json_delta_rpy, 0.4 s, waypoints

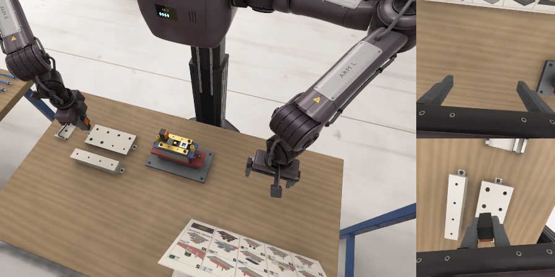R 406 -297 146, 0 0 -100, -96 -29 0, 21. L 423 360 172, 0 0 -100, 1 -100 0, 110. Base. Camera 709 287 857, -46 -18 -87, -31 95 -3

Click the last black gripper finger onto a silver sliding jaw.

{"right": {"position": {"x": -4.9, "y": 71.4, "z": 50.6}, "rotation": {"roll": -0.3, "pitch": 0.3, "yaw": 31.3}, "grip": 0.00}, "left": {"position": {"x": 0.3, "y": 0.2, "z": 0.1}, "rotation": {"roll": 0.0, "pitch": -0.1, "yaw": 0.6}}, "base": {"forward": 0.1, "left": -0.2, "turn_left": 0.1}}
